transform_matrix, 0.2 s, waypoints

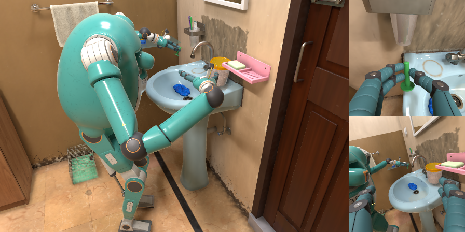R 387 -102 1023, -13 99 -7, 97 11 -21, 126, tips 0 -75 146, 12 74 147, -12 74 147. L 300 543 935, 85 18 -50, 22 -98 1, 7, tips 0 12 146, 12 -13 147, -12 -11 146. Base. Camera 310 -1084 1434, -3 85 -53, 100 1 -4
right matrix: 0.201 0.971 -0.126 0.387 0.095 0.108 0.990 -0.102 0.975 -0.211 -0.070 1.023; gripper: 0.126; thumb: 0.000 -0.075 0.146; index: 0.012 0.074 0.147; middle: -0.012 0.074 0.147
left matrix: 0.482 0.218 0.849 0.300 0.115 -0.976 0.185 0.543 0.868 0.009 -0.496 0.935; gripper: 0.007; thumb: 0.000 0.012 0.146; index: 0.012 -0.013 0.147; middle: -0.012 -0.011 0.146
base: 0.000 0.000 0.000

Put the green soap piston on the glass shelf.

right matrix: 0.201 0.972 -0.126 0.387 0.095 0.108 0.990 -0.102 0.975 -0.210 -0.071 1.023
left matrix: 0.443 0.285 0.850 0.291 0.116 -0.958 0.261 0.557 0.889 -0.018 -0.457 0.953; gripper: 0.000; thumb: 0.000 0.006 0.144; index: 0.012 -0.009 0.146; middle: -0.012 -0.004 0.144
